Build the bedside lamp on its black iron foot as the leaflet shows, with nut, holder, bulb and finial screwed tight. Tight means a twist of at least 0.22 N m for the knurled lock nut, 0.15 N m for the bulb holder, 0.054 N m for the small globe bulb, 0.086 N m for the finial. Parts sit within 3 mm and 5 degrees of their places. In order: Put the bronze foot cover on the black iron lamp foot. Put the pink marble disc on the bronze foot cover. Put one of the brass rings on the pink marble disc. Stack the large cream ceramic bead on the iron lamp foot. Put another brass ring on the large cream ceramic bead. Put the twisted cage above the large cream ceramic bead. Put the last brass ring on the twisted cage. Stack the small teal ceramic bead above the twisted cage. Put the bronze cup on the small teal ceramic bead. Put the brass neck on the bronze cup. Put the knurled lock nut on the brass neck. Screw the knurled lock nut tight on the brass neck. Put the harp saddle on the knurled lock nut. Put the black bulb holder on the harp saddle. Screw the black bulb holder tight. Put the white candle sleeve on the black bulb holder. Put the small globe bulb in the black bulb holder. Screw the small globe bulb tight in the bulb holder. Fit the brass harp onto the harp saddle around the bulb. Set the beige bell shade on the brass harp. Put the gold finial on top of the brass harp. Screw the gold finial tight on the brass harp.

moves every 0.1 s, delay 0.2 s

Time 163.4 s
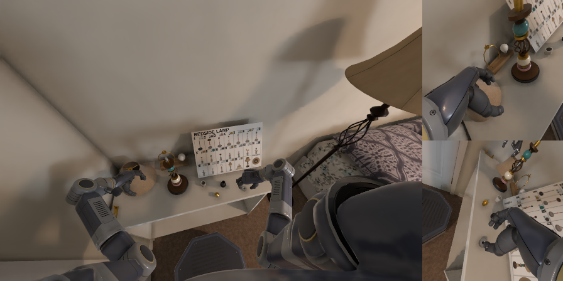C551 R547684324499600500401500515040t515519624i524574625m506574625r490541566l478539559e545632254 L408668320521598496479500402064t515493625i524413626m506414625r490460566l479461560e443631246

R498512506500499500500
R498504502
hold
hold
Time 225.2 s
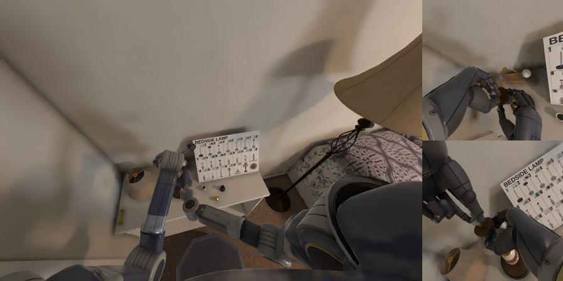C551 R449667336419542541546500589032t515524624i524569625m506571625r491540560l479540554e547632259 L448651337500600500568500427016t514471624i525439624m501440624r491460561l479460555e451631246

Rt501515496i499492498m500491497 Li495520491r499499497l500499498
Rt501516496i498491498m500490497l500501499
Rt501519496i498490498m500489497r500501499
Rt502520495i498489497 Lt505460480r500499499l500499499
Rm500488496r500501499
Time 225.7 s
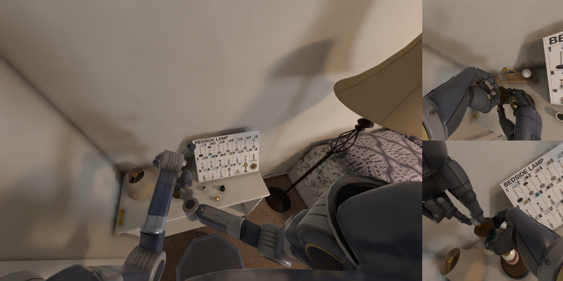C551 R449667336419542541546500589032t515523624i524570625m506571625r490541557l478542551e546632259 L448651337500600500568500427015t515470624i526439624m500441624r490459557l479459552e451631246

Rr500501499 Lt504460480i494521491r500498499l500499499
hold
Rm500489497 L499499500500511500500m505518490
L499499500500531500500
L500500500500545500500i491520490
L502500501500549499500i490521489m498518491
